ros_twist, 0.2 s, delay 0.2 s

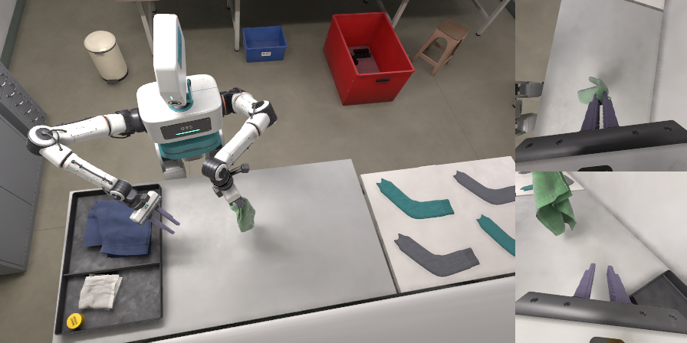R 495 -146 188, 52 54 -67, 72 -69 0, 28. L 517 123 346, 12 28 -95, 97 17 17, 7. Base. Camera 918 -2 1429, -41 19 -89, 29 95 7

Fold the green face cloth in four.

right_twist: {linear: {x: 0.000, y: 0.000, z: 0.000}, angular: {x: 0.00, y: 0.00, z: 0.00}}
right_gripper: {position: 0.028}
left_twist: {linear: {x: -0.004, y: 0.000, z: 0.009}, angular: {x: -0.18, y: 0.02, z: 0.51}}
left_gripper: {position: 0.008}
cmd_vel: {linear: {x: 0.000, y: 0.000}, angular: {z: 0.00}}
